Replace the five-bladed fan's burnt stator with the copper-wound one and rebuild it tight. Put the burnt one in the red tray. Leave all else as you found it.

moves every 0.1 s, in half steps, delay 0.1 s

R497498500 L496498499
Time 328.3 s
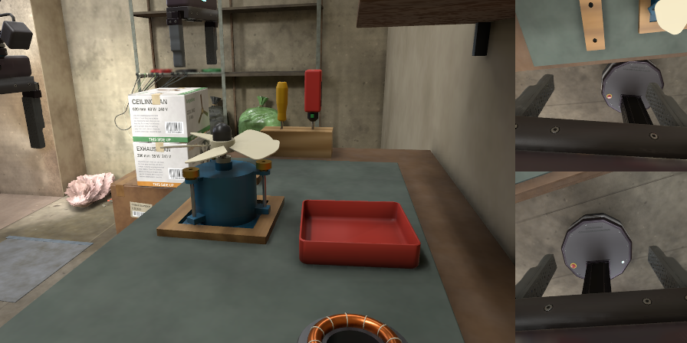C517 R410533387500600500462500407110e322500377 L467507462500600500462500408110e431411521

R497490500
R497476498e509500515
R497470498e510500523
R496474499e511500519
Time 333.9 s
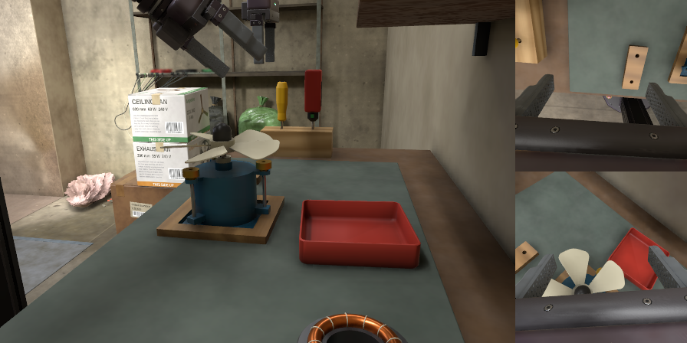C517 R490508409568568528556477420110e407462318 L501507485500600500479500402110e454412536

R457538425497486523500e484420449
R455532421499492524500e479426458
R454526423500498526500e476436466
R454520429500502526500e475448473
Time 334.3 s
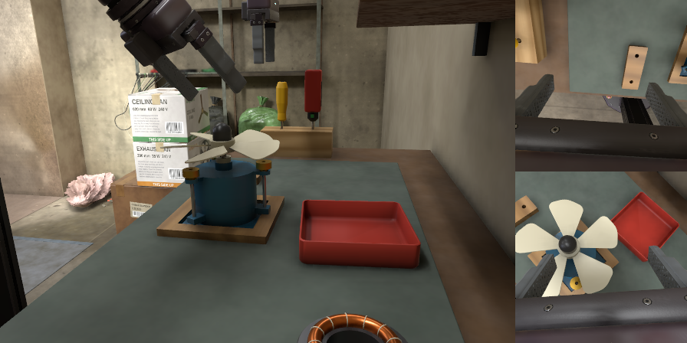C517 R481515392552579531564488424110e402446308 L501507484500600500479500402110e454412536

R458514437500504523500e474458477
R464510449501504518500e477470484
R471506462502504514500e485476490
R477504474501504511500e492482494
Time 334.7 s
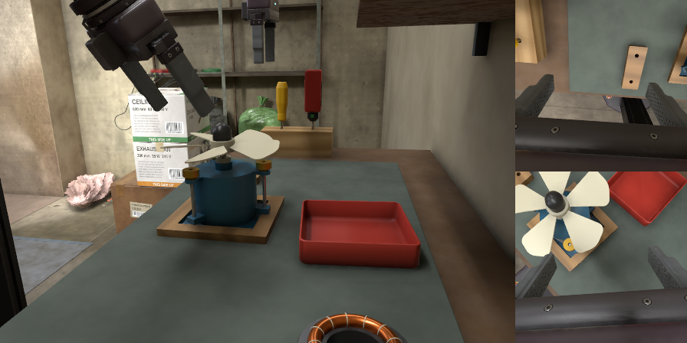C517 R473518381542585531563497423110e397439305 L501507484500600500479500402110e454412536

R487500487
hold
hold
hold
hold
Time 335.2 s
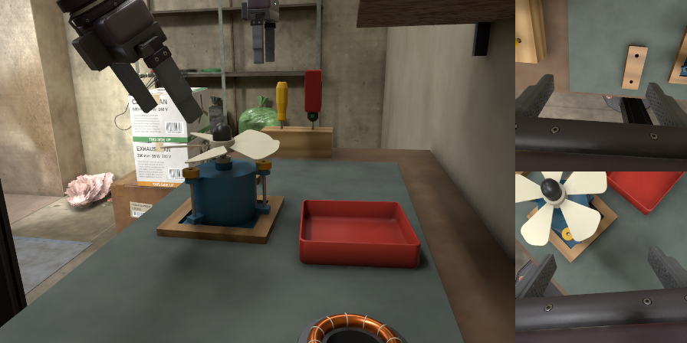C517 R471518378539587531562500422110e395437304 L501507484500600500479500402110e454412536

R492502501502508501460 L494502485500508500460
R486506502503518500460 L489504469500518500460
R483510502501526498460 L484508452500528500460
R479512504501532498460 L484510442500534500500
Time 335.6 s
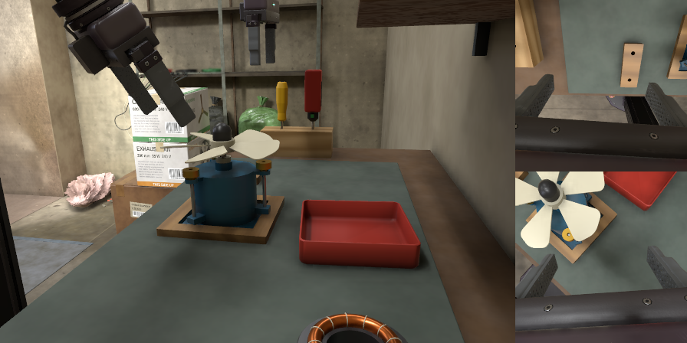C517 R469519379543586527552500415093e394438304 L499508478500600500467500406110e457412532

R476514504502534497460 L484510439500536500500
R478514503501532496460 L483510438500534500500e530494455
R479512504500530497460 L483512438498534499500e529494454
R481510505501528498460 L483510441498536499460
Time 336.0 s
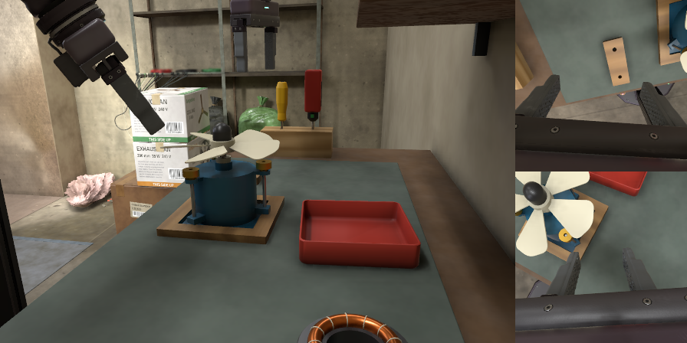C517 R465523380550585515529500404035e393441304 L496511464500600500443500418081e463411523

R485508503500520500465 L483512441500536500463
R489506501500514500500 L483512441500536500500
L484512439500536500500
L484510439500534500500
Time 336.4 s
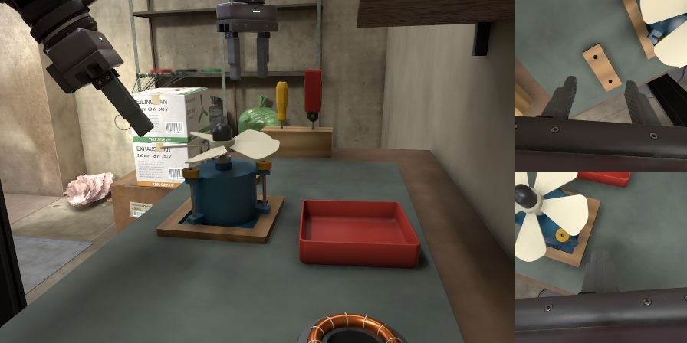C517 R463524380552585510518500402000e394443305 L493514451500600500422500437044e469411513

L483510438498534499500e520500439
L483510441498536499500
L483512441500536500500
L483512441500534500500
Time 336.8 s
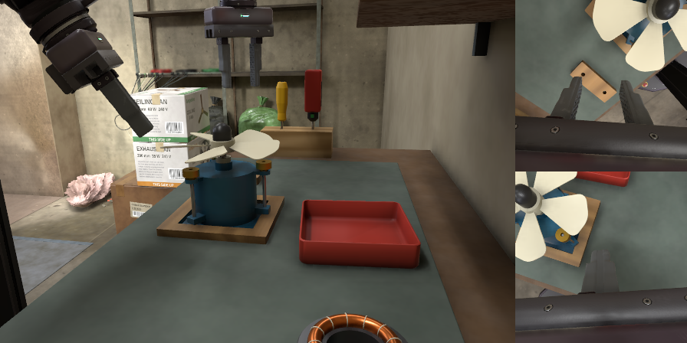C517 R463524380552585510518500402000e394443305 L489517437500600500408500461044e472412500

L483512441500534500500
L484510442498536499500
L483510441498536499500e504502437
L482510442500534500500e502504436
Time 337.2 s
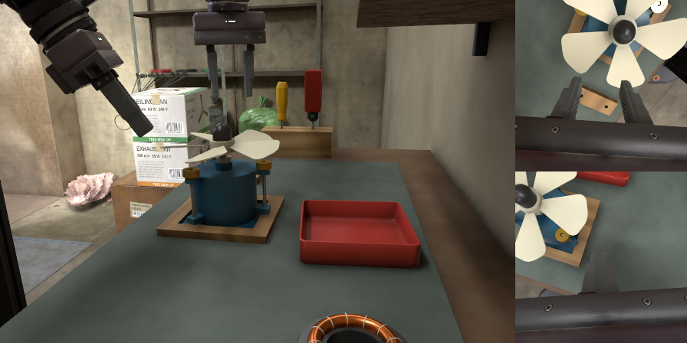C517 R463524380552585510518501402000e394443305 L486519425500600500401500484044e474413490

L485510448500532500500e498502440
L487510455498528499500e497504449
L490506467498522499500
L492502478500514500500
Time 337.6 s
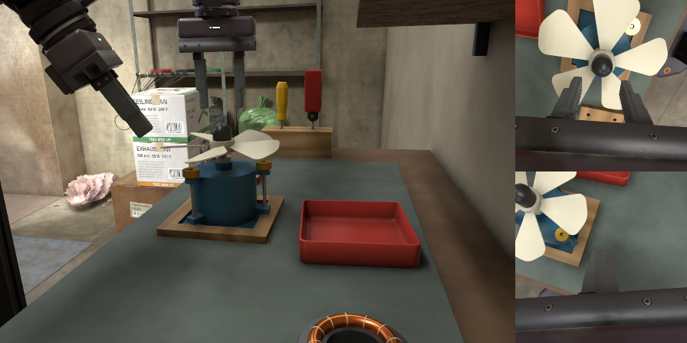C517 R463524380552585510518501402000e394443305 L483522412500600500400500509044e473413476

L495502491500506500500
hold
hold
hold
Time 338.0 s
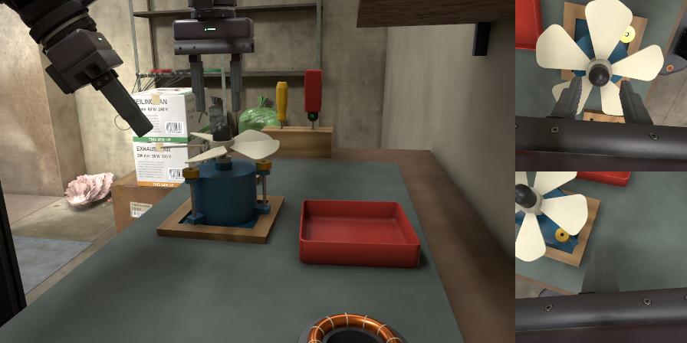C517 R463524380552585510518501402000e394443305 L483522411500600500401500512044e473414474

hold
hold
R499500504 L498496506
R498500506
hold
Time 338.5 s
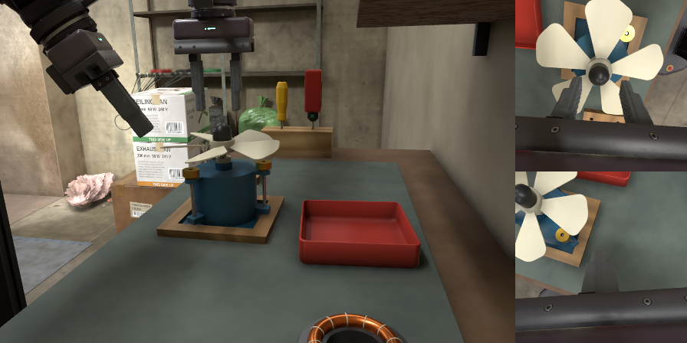C517 R463524380552585510518501402000e394443305 L483522411500600500401500512044e473413474

R498498503
hold
R500498503 L499500502500502500500
R503498510499494494500 L499502502500508500500
R508498519500486490500 L499504504500514500500
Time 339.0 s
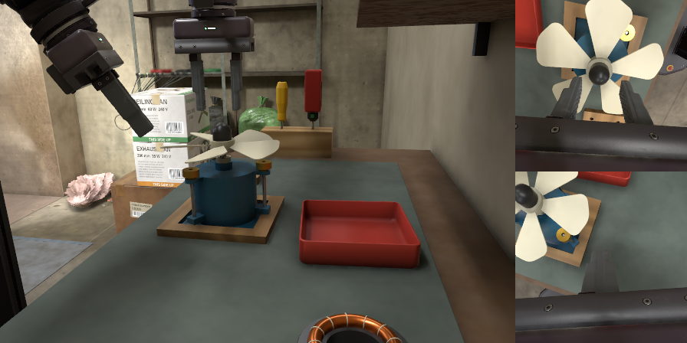C517 R463524381552585510519500402000e394443305 L483522411500600500401500513044e473413474

R511500529503480487500 L499506504500522500500
R513500535505476484500 L500508503500528500500
R516502538506474482500e497502498 L500510503500528500500
R516502538508474481500 L498514503498526499500
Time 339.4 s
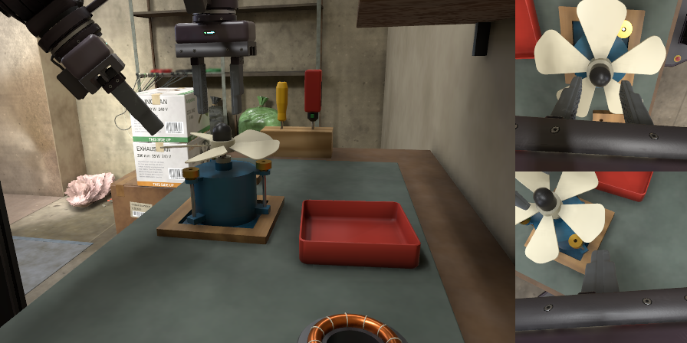C517 R465524386557580519532500405000e393444305 L483523411500600501404500528044e473413473

R515502540509472482500 L498520503498518499500
R513506538509472482500 L499526504500510500500
R513508538509474482500 L500526503
R510510536510474485500 L498524503500506500500
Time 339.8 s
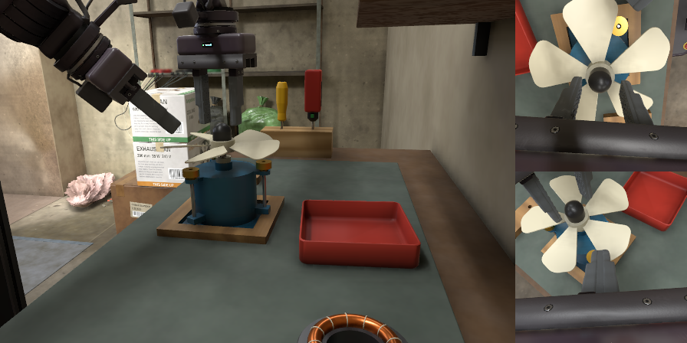C517 R469526394562569537551500414000e393446306 L483528412500600500409500542044e473415472

R508514529511474486500 L498514503500524500500
R506518522510478487500 L499502502500548500500
R500528513506486492500 L497498500500574500500e497492490
R497538508502494497500 L498498503500594500500e498494496
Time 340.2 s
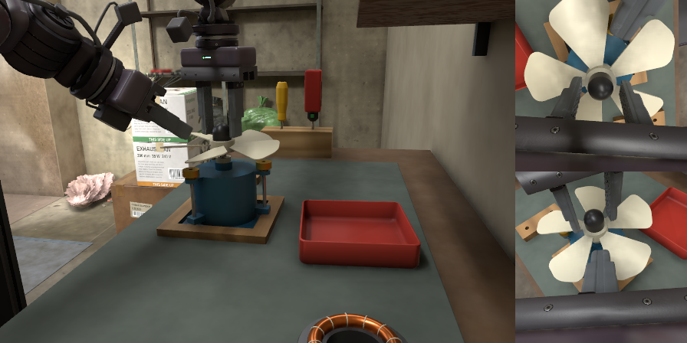C517 R472530400560558555567500426000e395450308 L483531411500600500424500565044e473415470

R498538503e517518511 L498498503500602500500e502498497
R498530503 L498498503500604500500e500500497
R499516502500500500500 L498498503500602500500e502506501
L498500503500602500500e502506504
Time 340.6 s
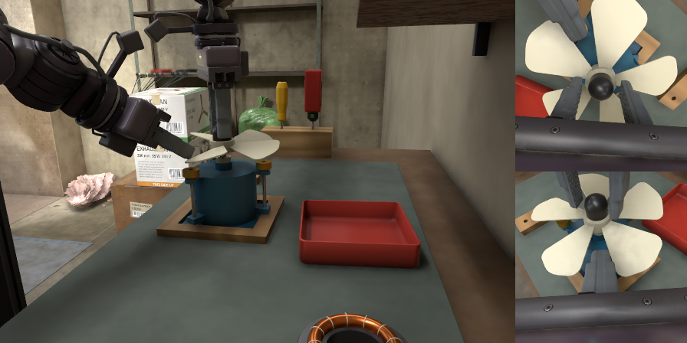C517 R472538401560557556568500427000e397453310 L483531412500600500491500600044e473415470

L499498502499604502500e500502497
L499498502500604500500e500500500
L499498502498604499500e500500500
L498500503500604500500e500500497
